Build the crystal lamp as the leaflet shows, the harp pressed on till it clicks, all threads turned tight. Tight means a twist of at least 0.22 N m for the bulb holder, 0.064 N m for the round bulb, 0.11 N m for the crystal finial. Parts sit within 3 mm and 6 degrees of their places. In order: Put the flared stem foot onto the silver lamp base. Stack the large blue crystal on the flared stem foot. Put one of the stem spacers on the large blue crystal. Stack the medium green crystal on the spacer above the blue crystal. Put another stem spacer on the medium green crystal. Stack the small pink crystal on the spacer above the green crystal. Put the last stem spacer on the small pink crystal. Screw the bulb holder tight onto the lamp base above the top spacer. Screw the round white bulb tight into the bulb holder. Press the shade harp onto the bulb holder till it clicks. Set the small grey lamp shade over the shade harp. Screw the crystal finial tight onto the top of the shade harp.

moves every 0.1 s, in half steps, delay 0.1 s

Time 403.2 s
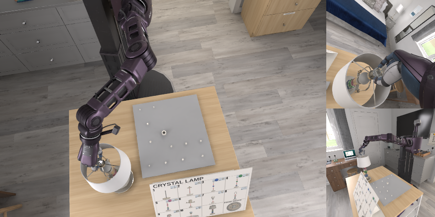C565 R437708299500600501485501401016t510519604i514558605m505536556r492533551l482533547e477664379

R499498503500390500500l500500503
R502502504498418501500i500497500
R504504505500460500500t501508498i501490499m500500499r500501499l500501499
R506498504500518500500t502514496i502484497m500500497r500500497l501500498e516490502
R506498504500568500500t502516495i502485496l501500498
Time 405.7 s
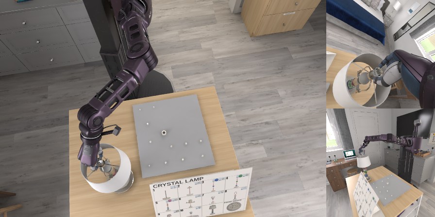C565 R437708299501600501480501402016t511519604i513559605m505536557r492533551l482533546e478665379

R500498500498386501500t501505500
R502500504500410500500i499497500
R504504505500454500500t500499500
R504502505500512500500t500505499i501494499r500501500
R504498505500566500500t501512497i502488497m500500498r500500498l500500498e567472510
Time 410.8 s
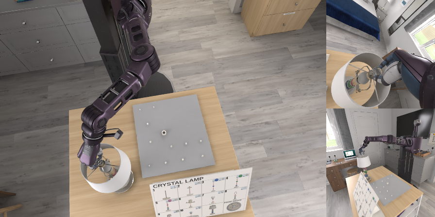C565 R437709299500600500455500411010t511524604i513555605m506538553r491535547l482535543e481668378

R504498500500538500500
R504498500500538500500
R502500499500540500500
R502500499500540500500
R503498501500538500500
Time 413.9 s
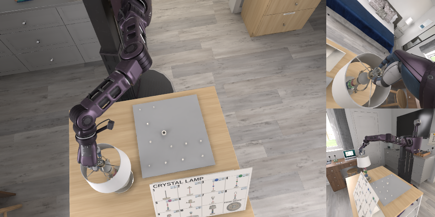C565 R437708299501600500507500400019t512517604i512561605m506536562r491534555l482533548e471664377

R504502505500434500500l500500501
Rt500503500i500496500l500500501
R505500507501494502500t500509500i501490500
Rt501507499i501492499
Rt502517496i503483495m500500498r500500498l500500498
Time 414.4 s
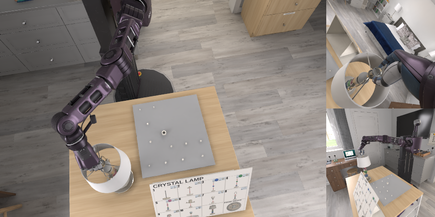C565 R437708299500600500552500415015t512520604i512558606m506536562r492534555l482533549e456668375

Rt504527490i505473488m500500497
Rt504530488i505471486r500500497l501500498
Rt504531487i506470486m500500497l501501498
Ri506470486r500500498
R504498505500512500500m500500497r500500498l500500498
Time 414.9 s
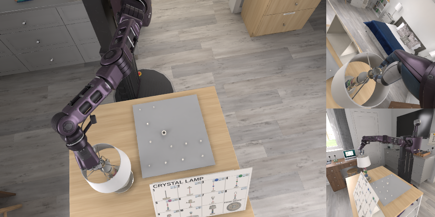C565 R437709299500600501552501415010t513523604i512555605m506537559r492534552l482534547e456669375

R504498505500526500500r500500498l500500498e528484504
R505498507500536500500t503528488i505472487m500500497r500500498
R504498505500538500500t503523492i504477491r500500498l500500498
R504498505500538500500t505526490i505474489m500500498r500501498
R504498505498538501500t507528488i505471487m500501498r500501498l500501499
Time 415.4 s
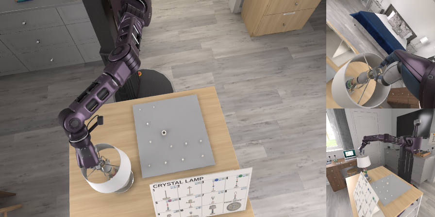C565 R437709299500600501528501404010t510523604i513556605m506537555r492534549l482534544e463665376

R503500503499538503500t506526490i505474489l500501499
R503498503501538502500t507529488i506471487r500501499
R503498503500538500500t507530487i506470486
R505498502500540500500r500501499
R503498503500540500500t508530487
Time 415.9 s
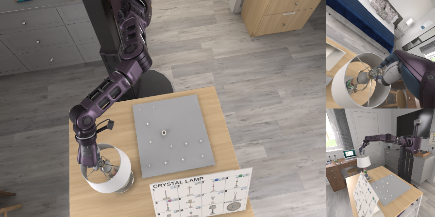C565 R437709299500600500498500400010t510524604i512555605m506538553r492535548l482535543e473665377

R503498503500538500500
R503498501500538500500
R503498501500538500500
R503498501498538501500
R503498501498540501500t511530486
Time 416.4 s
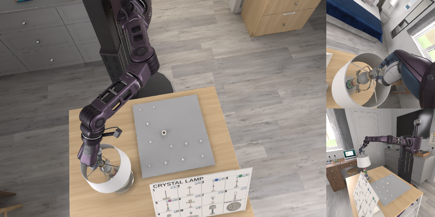C565 R437709299501600500461501408010t508524604i513555605m506538553r492536547l482535543e480669378

R503498501501540502500
R503498501501538502500
R503498501500530500500t513531486i505472487
R503498501500522500500
R503498503500516500500
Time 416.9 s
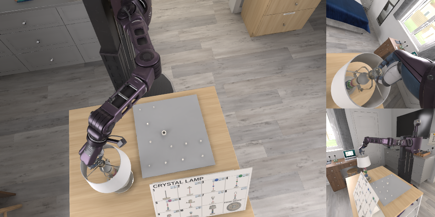C565 R437709299500600500435500424010t507523603i513554605m506538553r492536547l482535543e482674377

R503498501500514500500
R504498500500512500500t515531486
R503500503500496500500
hold
hold
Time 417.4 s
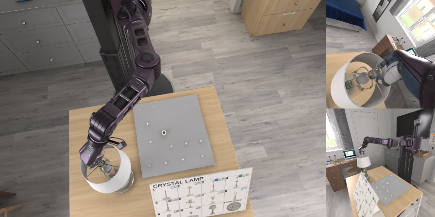C565 R437709299500600500432500427010t508523604i514554605m506538553r492536547l482535543e482676377

hold
R503498501500500500500t515532485i504474487
Rt508517495i501486495
Rt499500500i499500500
R504500500500500500500t500498500i500502500
Rt500496500i501504500
Rt503491500i501509500m500499502r500500501l500500501
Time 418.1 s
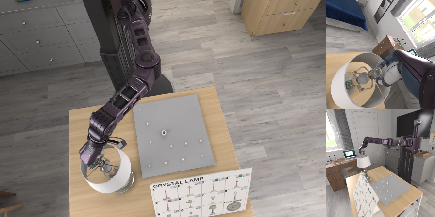C565 R437709299500600501432500427013t507521604i513556605m506538553r492536547l482535543e482675377

Rt505491500i500510500m500500505r500497503l501498502
Rt505494500i499506500m500499506r500498505l500498504
Rt503499500m499499506r500499503l500499503
R500488504t501492500i499508500m499500504r500500502l500500502
R500468504t500490500i500511500m500500503r500501503l500501503
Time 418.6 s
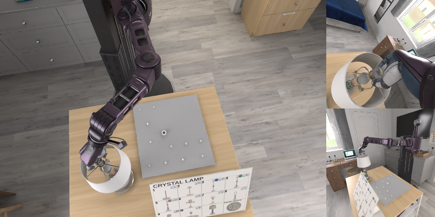C565 R437709299500600501432500427025t512513604i513565605m505536560r492534551l482533546e482675377

R502450510497500499500i500509500r500500504
R503440529493498494500t500496500m500500501l500500502
R506440552489498489500l501499502
R511454575488500487500e558454537
R514472587488502487500
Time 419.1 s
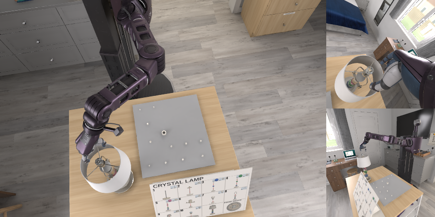C565 R438697304504600496433500426040t512503604i513575605m505536562r492534555l482533549e486669380

R512484588488500487500
R510492578491500489500
R508496568494500490500
R507498560494500491500
R506500552495500493500
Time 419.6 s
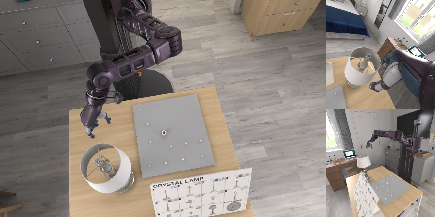C565 R441693325516598485432500426040t512503604i513575605m505536562r492534555l482533550e500659390

R505500539496500495500
R504500520
hold
R499500503
hold
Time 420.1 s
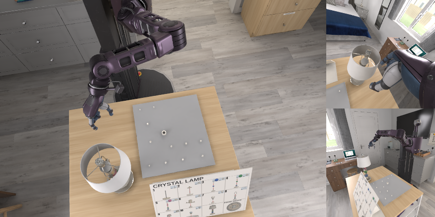C565 R442693331518597483433500426040t512503604i513575605m505536562r492534555l482533550e504657394

hold
hold
hold
hold
hold
